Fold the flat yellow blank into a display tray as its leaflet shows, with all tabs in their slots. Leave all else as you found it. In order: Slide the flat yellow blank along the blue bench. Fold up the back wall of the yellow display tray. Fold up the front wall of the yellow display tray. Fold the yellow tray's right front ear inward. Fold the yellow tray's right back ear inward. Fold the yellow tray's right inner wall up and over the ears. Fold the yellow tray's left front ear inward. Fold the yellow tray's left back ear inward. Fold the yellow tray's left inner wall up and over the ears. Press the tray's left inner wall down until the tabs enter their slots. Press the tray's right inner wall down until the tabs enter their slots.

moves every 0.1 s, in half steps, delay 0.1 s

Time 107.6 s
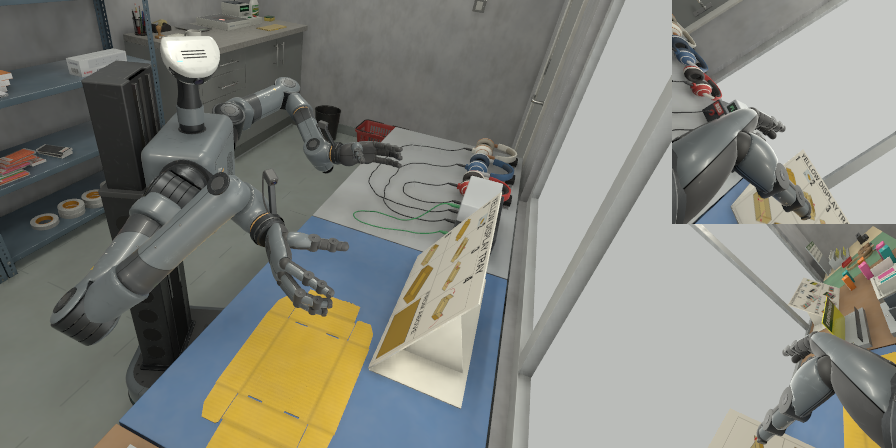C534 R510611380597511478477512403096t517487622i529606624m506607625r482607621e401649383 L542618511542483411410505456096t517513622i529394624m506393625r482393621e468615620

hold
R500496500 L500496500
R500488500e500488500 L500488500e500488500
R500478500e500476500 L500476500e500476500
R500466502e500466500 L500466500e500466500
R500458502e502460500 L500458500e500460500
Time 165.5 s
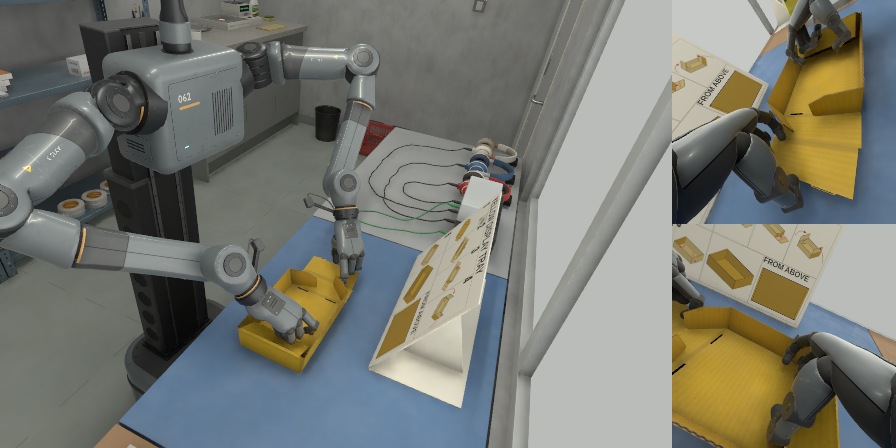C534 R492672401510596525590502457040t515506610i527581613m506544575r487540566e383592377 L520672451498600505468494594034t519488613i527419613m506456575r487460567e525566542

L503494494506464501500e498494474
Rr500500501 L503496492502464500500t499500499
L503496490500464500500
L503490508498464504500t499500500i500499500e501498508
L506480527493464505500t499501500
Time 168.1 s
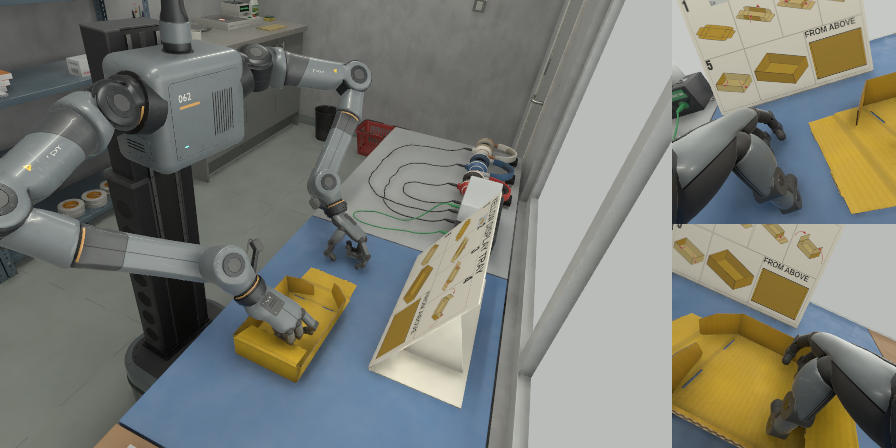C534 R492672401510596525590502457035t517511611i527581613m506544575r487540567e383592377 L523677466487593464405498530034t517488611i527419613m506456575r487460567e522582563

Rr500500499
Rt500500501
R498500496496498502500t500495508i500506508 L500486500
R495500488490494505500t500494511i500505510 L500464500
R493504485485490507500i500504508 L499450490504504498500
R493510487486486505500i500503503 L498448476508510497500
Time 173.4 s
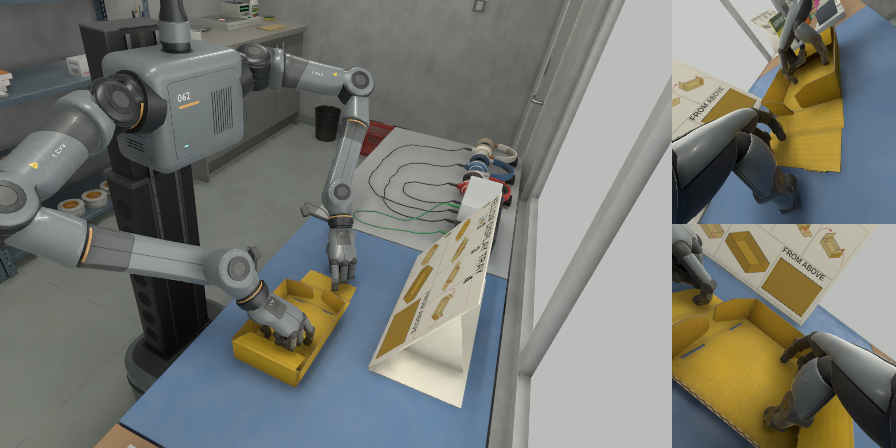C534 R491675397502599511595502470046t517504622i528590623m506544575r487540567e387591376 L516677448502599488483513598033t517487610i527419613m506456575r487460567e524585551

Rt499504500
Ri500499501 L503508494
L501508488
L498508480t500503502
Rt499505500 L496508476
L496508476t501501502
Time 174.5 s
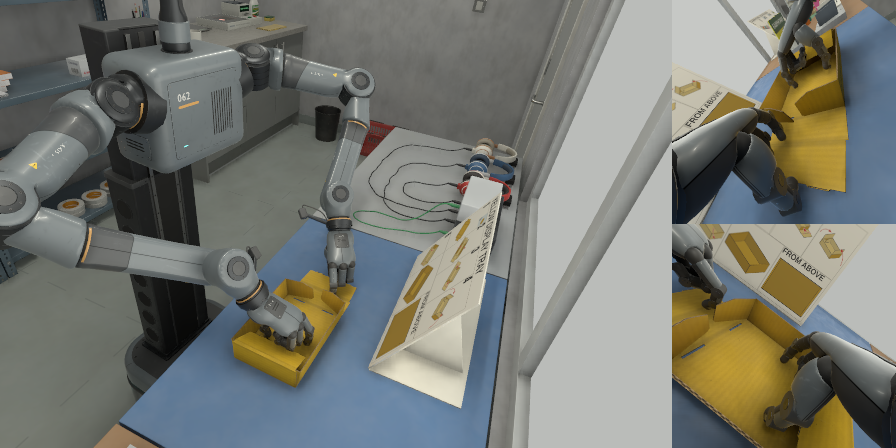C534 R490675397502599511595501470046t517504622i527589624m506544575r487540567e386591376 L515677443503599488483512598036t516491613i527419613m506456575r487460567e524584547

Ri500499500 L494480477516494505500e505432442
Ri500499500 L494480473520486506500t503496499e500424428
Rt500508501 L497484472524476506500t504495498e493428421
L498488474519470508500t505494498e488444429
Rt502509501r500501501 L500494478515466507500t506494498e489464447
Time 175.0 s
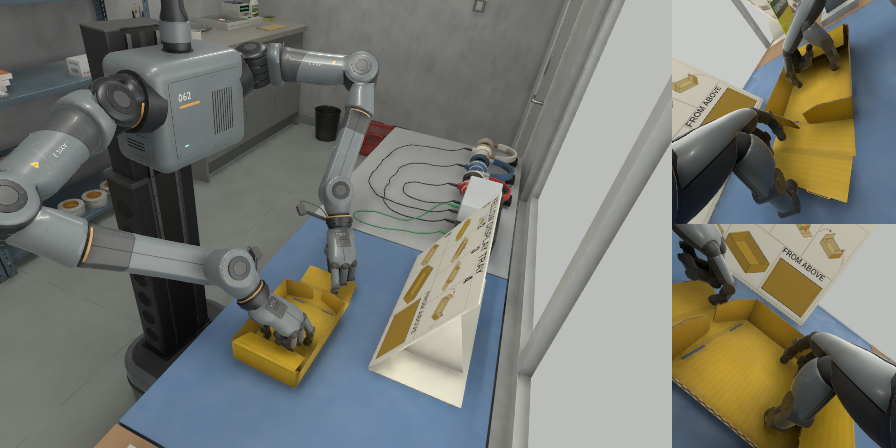C534 R491675397502599511595501470046t515503622i527588624m506544575r487540566e387591376 L515672441500600501474499596037t514492613i527419613m506456575r487460567e525569533

Rt504509501 L502498482510462505500t506495498e491486463
Rt505509501i500500501r500501500 L501498484506460503500
Rt506510501i500501500 L499500484504462500500
Rt507509501i500499500 L501500486502462500500t505498500
Rt507509501 L502494500498462504500
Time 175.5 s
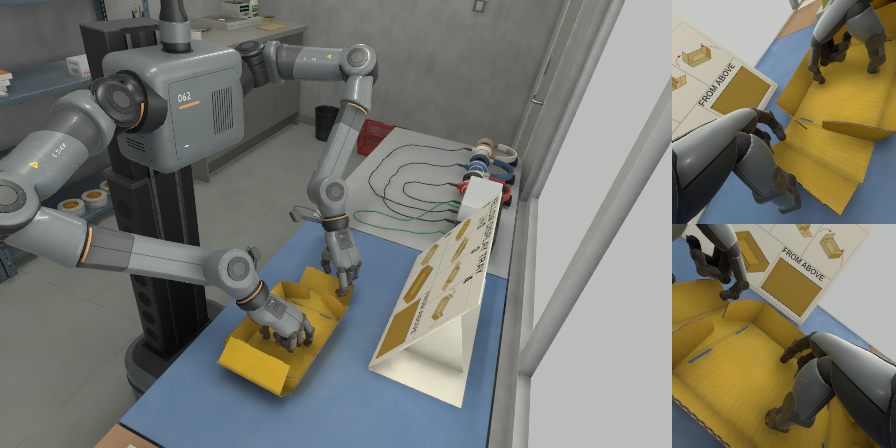C534 R491675397502599510595501470047t514503622i528590624m506544575r487541567e386591376 L516669438494599508445490583033t516487610i527419613m506456575r487460567e523564524

Rt507509501 L504488518493462505500
L509482531491462507500t503500501e507494537
Rt507510501 L511480537491462507500
R498532502 L513486537490464505500t500502501
Rt507510501 L511498535488466505500t497502500
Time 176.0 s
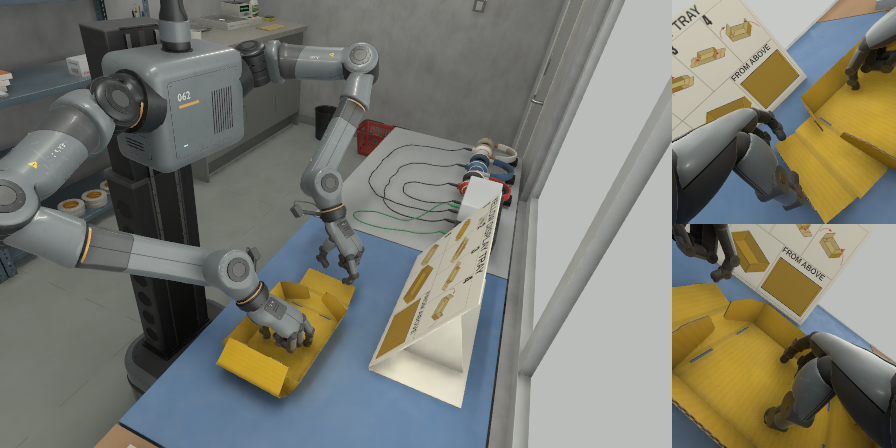C534 R490675397502599511595501470047t515503623i527589623m506544575r487541567e386591376 L516665443488599499421491560032t521486611i527419613m506456575r487460567e524564531

L513514531484470505500
L513528531480472504500t497502500
Rt508510501 L511538529476474502500
Rt508511501 L510542523474476502500e498556542
R498532502 L507550511478484504500e495556528
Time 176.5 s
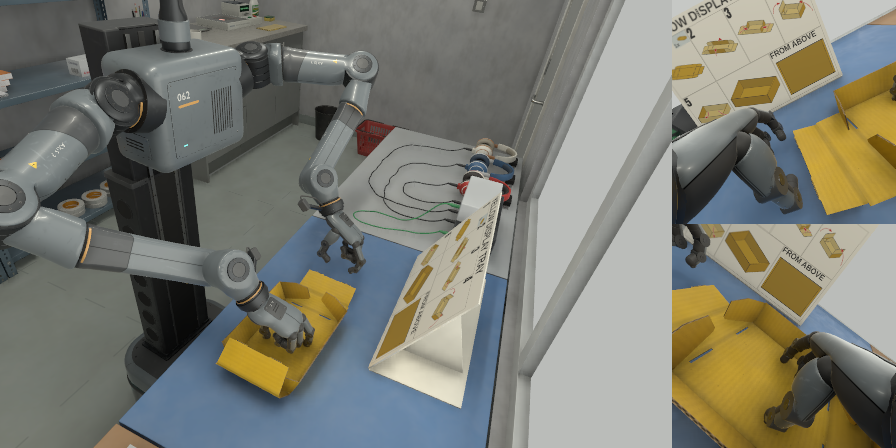C534 R490675397502599511595502470047t516503623i527589623m506544575r487541567e387591376 L518668452488597478407496537034t518488612i527419613m506456575r487460567e525574545

Ri500498500 L502552496482492504500e495554516
L501536492490498503500
R498532502t509511501
hold
Rt509512501
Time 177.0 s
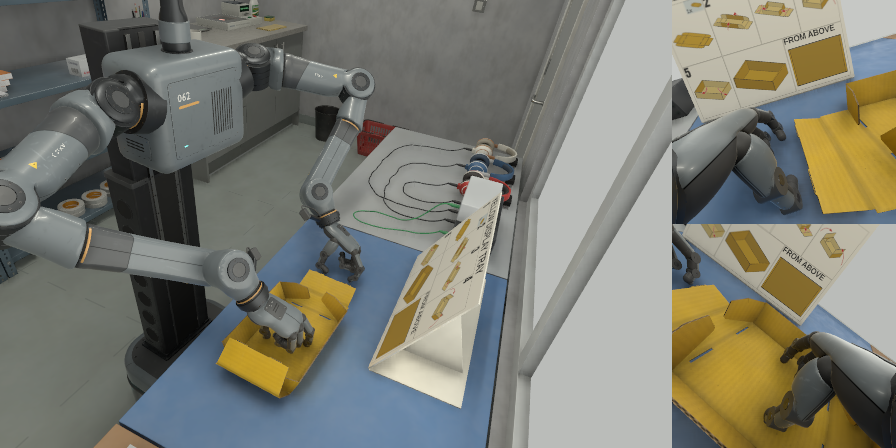C534 R490675396502599511596502471046t516504623i527589623m506544575r487541567e387591376 L518677452488593464405499530034t517489612i527419613m506456575r487460567e524584549

hold
Ri500498501
hold
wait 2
L502506480496504502500
L497506466494508503500
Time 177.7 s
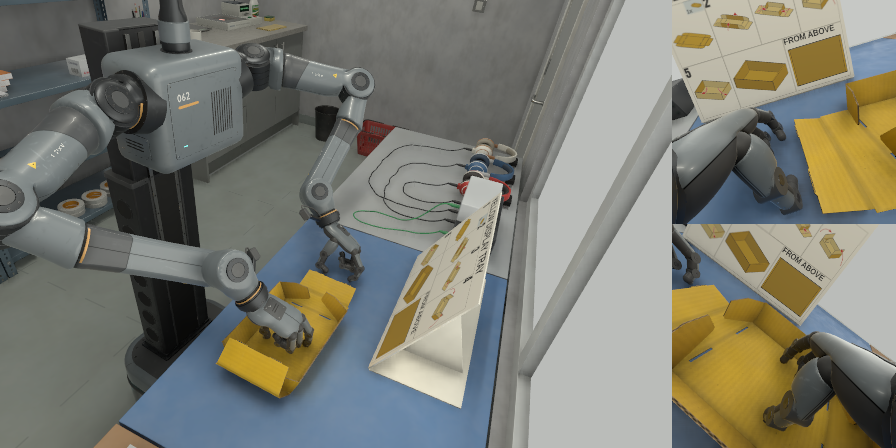C534 R490675396502599511596501471046t517504623i527589624m506544575r487541567e386591376 L518677452488593464405499530034t517489612i527419613m506456575r487460567e524584549

Ri500498500 L495498465494506503500
L494488473
L494480475
L491482471i500499500e502492476
Ri500498500 L487504467e501502468
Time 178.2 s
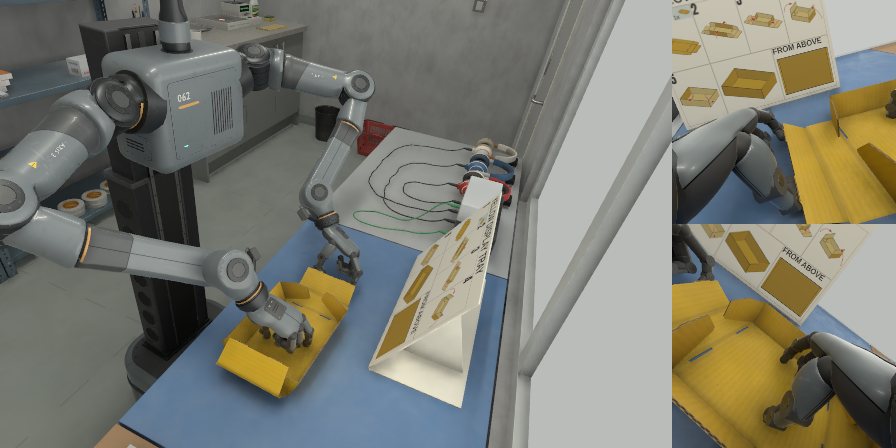C534 R490675396502599511596501471046t517504623i527589624m506544575r487541567e386591376 L516674445485591461406499534035t517489612i527419613m506456575r487460567e524585546

L487524467502500500500e497518462
L487528467t501499500e495522461
L487518467
Ri500498500 L492510477
hold
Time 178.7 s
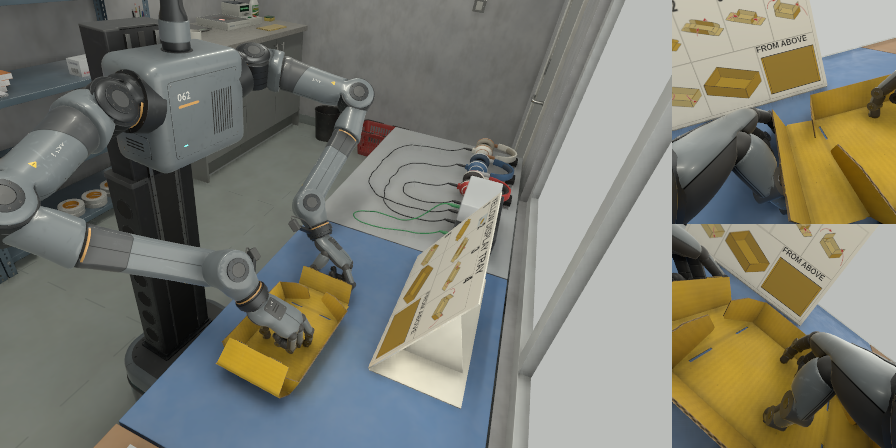C534 R490675396502599511596501471046t517504623i527589624m506544575r487541567e387590376 L512677437485591462406498534034t517488611i527419613m506456575r487460567e524588537

hold
L499492490502500498500
L497480486506500499500i500501500
L494474481510500497500
L492472477514500495500e501464462
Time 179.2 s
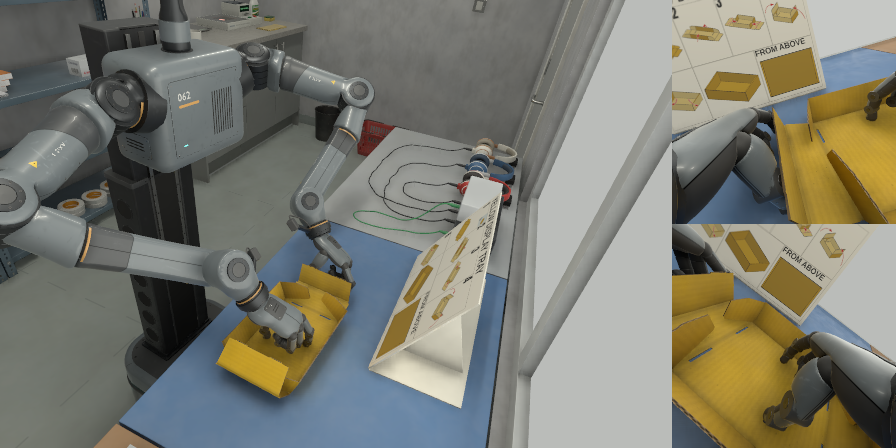C534 R490675396502599511596502471046t517504623i527589624m506544575r487541567e387590376 L512675436486592464406499533034t516488611i527419613m506456575r487460567e524587535

L488470477516502495500t502501501
L484470476514502495500i500500501
L482468474512500497500
Ri500499500 L480466474510500497500
L480464474508500499500e493472463
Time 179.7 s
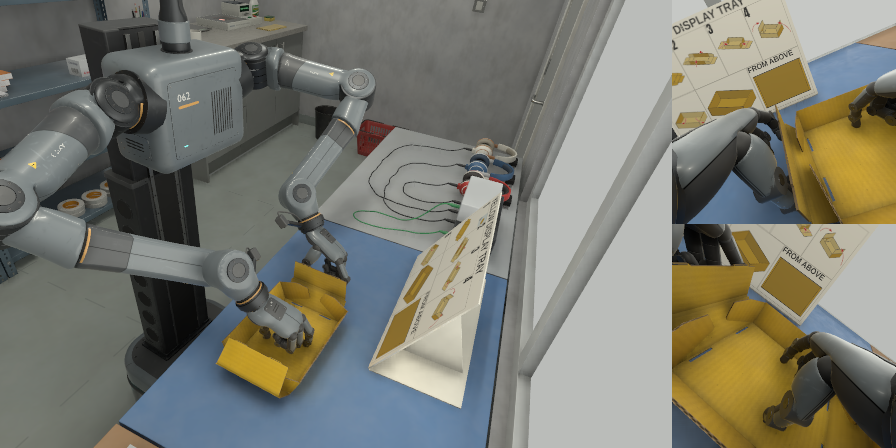C534 R490675396502599511596502471046t517504623i527589624m506544575r487541567e387590376 L507666431490596475406499534035t518489612i527419614m506456575r487460567e523580526

L480468474
L484480472500500500500i500500499
L488498473496500502500t500500499
R500532504i500498500 L492518475
L494532479496500502500
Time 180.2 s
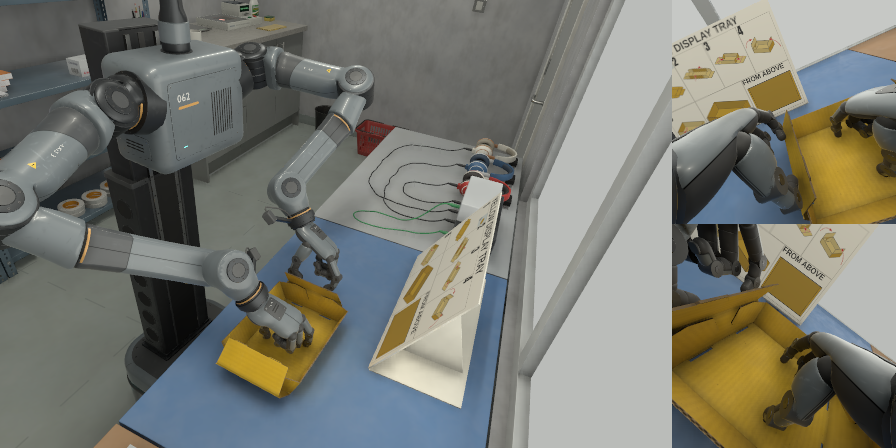C534 R490675396501599511596502471046t517504623i527589623m506544575r487541567e387591376 L502661425490596475406499534034t518489612i527419613m506456575r487460567e522576519

Rt508511501 L497534488
L502534496498500502500e497514494
L508534503498506502500e500514504
L511534507500510500500t499501501e503512512
R500532504 L512526503t498501501
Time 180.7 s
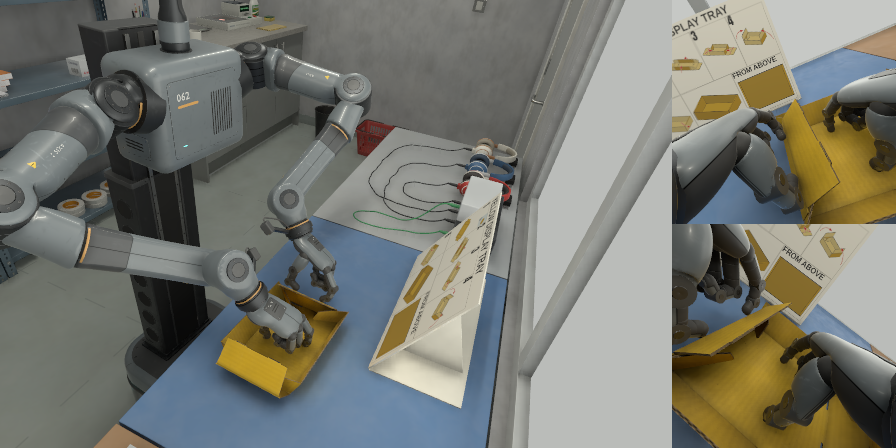C534 R490675396501599511596502470045t517505623i527588623m506544575r487541567e387590376 L501668424488596473407498536034t518488611i527419613m506456575r487460567e521581517

L506510499t499500501i500500501
Ri500499501
Rt507510501 Li500499501
Ri500500501
Rt507509500
